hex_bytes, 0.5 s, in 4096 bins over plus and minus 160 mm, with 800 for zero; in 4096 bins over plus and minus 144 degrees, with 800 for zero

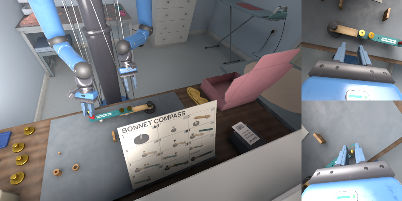R -295 581 413, -4 92 -40, -98 3 18, 23. L -88 546 574, 18 87 -46, -93 0 -37, 38. Base. Camera 689, 3 75 66, 100 -4 0

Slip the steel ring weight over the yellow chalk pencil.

81083280D800800800DB0800800800800800800992800800800
